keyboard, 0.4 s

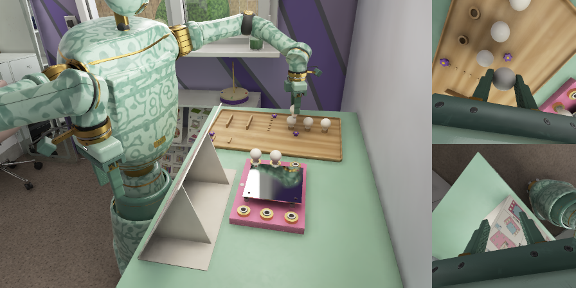R -250 418 516, 0 100 0, -72 0 69, 53. L 273 575 1123, 0 100 -2, 5 -2 -100, 38. Base. Camera 700, -4 54 84, 100 7 0

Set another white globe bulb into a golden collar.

L> a17 r1 s95 q45 j1 x10
